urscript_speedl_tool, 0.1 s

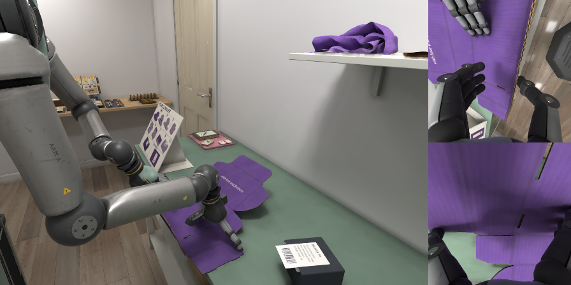R 8 592 697, 14 98 15, -65 -2 76, 126, tips 0 -102 125, 23 104 127, 0 102 129, -23 102 129. L -190 511 784, 43 87 25, -74 50 -45, 56, tips 0 39 145, 23 -34 147, 0 -34 147, -23 -34 147. Base. Camera 591, 0 36 93, 100 1 0

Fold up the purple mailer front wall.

speedl(in_tool([0.000, 0.000, 0.000, 0.00, 0.00, 0.00]), a=5) # right
rq_move(0) # right
set_thumb([0.000, 0.000, 0.000]) # right
set_index([0.000, 0.000, 0.000]) # right
set_middle([0.000, 0.000, 0.000]) # right
set_ring([0.000, 0.000, 0.000]) # right
speedl(in_tool([-0.005, -0.105, 0.063, 0.00, 0.00, 0.00]), a=5) # left
rq_move(175) # left
set_thumb([0.000, 0.000, 0.000]) # left
set_index([0.000, 0.000, 0.000]) # left
set_middle([0.000, 0.000, 0.000]) # left
set_ring([0.000, 0.000, 0.000]) # left
set_base([0.000, 0.000, 0.00])
